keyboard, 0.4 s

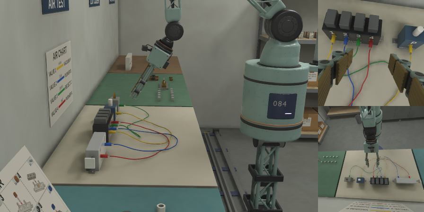R -103 437 1764, -51 86 1, 1 0 100, 80. Base. Camera 1484, 0 27 96, 100 -2 0

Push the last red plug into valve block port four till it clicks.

esc
